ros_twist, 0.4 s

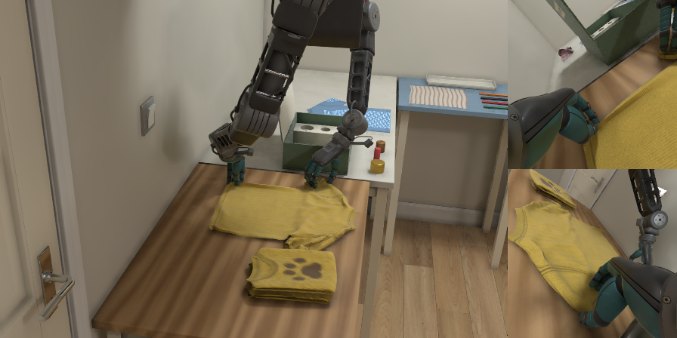R -11 -184 17, 11 -1 -99, 75 66 7, 50, tips 15 14 125, 21 79 126, 4 79 125, -13 80 122. L 263 -130 15, 0 3 -100, 5 100 3, 0, tips 16 -48 121, 24 -57 125, 3 -55 124, -12 -52 122. Base. Camera -72 1683 965, 14 -89 -44, -99 -16 2

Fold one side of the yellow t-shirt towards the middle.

right_twist: {linear: {x: 0.001, y: 0.001, z: 0.002}, angular: {x: 0.00, y: 0.00, z: 0.00}}
right_gripper: {position: 0.050}
right_thumb: {thumb_x: 0.000, thumb_y: 0.000, thumb_z: 0.000}
right_index: {index_x: 0.000, index_y: 0.000, index_z: 0.000}
right_middle: {middle_x: 0.000, middle_y: 0.000, middle_z: 0.000}
right_ring: {ring_x: 0.000, ring_y: 0.000, ring_z: 0.000}
left_twist: {linear: {x: 0.003, y: -0.006, z: 0.007}, angular: {x: -0.01, y: 0.00, z: 0.00}}
left_gripper: {position: 0.000}
left_thumb: {thumb_x: 0.000, thumb_y: 0.000, thumb_z: 0.000}
left_index: {index_x: 0.000, index_y: 0.000, index_z: 0.000}
left_middle: {middle_x: 0.000, middle_y: 0.000, middle_z: 0.000}
left_ring: {ring_x: 0.000, ring_y: 0.000, ring_z: 0.000}
cmd_vel: {linear: {x: 0.000, y: 0.000}, angular: {z: 0.000}}
